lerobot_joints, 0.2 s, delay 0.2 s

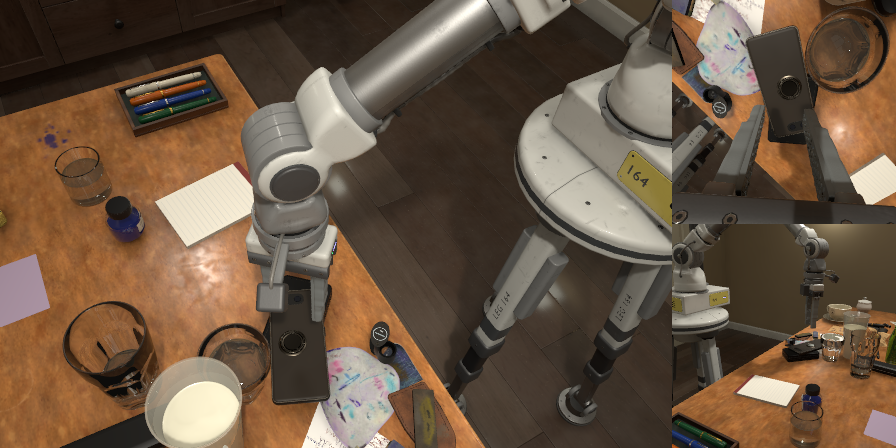R joints -19 46 -25 85 22 53 119, 578 24 119, 0 0 -100, 74 -67 0, 38. Torso joints 249. Camera 703 332 695, -30 -54 -79, -88 47 2
{"j1.pos": -18.5, "j2.pos": 46.3, "j3.pos": -24.5, "j4.pos": 85.3, "j5.pos": 21.7, "j6.pos": 53.3, "j7.pos": 119.5, "grip.pos": 47, "t1.pos": 249.4}

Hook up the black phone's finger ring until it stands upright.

{"j1.pos": -18.0, "j2.pos": 51.4, "j3.pos": -23.6, "j4.pos": 84.7, "j5.pos": 24.2, "j6.pos": 49.0, "j7.pos": 121.3, "grip.pos": 47, "t1.pos": 249.4}
